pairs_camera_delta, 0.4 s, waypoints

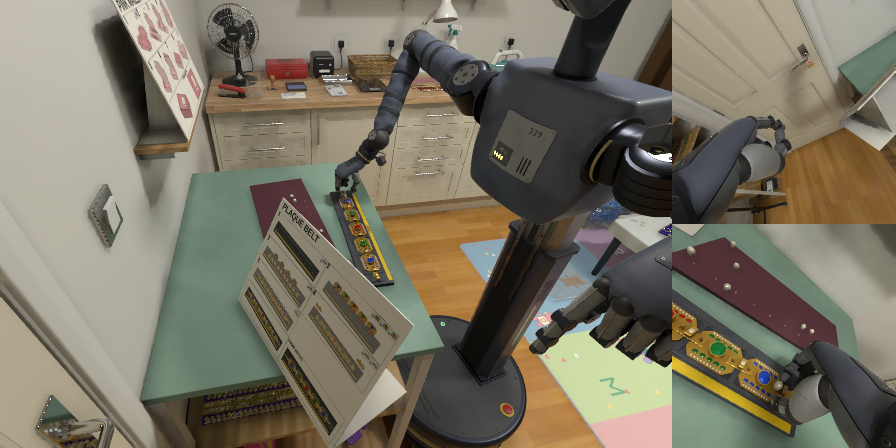R 36 -109 1238, -3 78 62, -98 11 -18, 10, tips 15 30 124, 15 65 125, 6 44 69, -10 41 61, -22 40 55. L 266 117 356, -3 79 62, 93 -21 31, 0, tips 33 -78 94, 28 -110 121, 5 -40 64, -10 -38 59, -22 -37 55. Base. Camera 718, 3 -78 -62

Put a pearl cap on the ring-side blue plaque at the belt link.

R: position x=-24 y=-25 z=-16 rotation rx=-0.2 ry=+0.5 rz=+0.1 grip=+1 thumb thumb_x=+0 thumb_y=-1 thumb_z=+0 index index_x=+0 index_y=+1 index_z=+0 middle middle_x=+0 middle_y=+0 middle_z=+3 ring ring_x=+0 ring_y=+0 ring_z=+2 little little_x=+1 little_y=+0 little_z=+3 | L: position x=+0 y=+0 z=+0 thumb thumb_x=+0 thumb_y=+0 thumb_z=+0 index index_x=+0 index_y=+1 index_z=+0 middle middle_x=+0 middle_y=+0 middle_z=+1 ring ring_x=+0 ring_y=+0 ring_z=+0 little little_x=+0 little_y=+0 little_z=+1 | base forward=+1 left=+0 turn_left=+0.0
